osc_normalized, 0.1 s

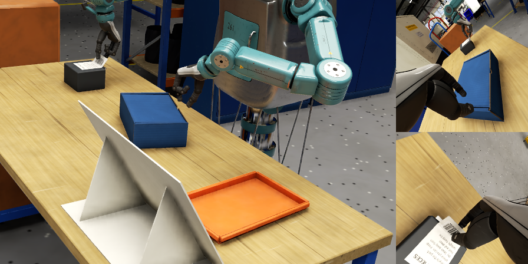R 429 -424 103, 44 12 -89, -89 -8 -45, 0, tips 15 34 124, 16 56 126, 6 43 74. L 415 166 152, 6 -16 -99, -34 92 -17, 10, tips 15 -29 125, 15 -64 125, 6 -43 74. Base. Camera 1255 1562 765, -50 -77 -40, -86 50 9

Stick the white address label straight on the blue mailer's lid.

[-0.004, 0.001, -0.001, 0.000, 0.000, 0.000, 0.99, 0.001, 0.008, 0.000, -0.001, -0.006, 0.001, 0.000, 0.000, 0.000, 0.000, 0.000, 0.000, 0.000, 0.000, 0.000, 0.80, 0.000, 0.000, 0.000, 0.000, 0.000, 0.000, 0.000, 0.000, 0.000, 0.000, 0.000, 0.000]
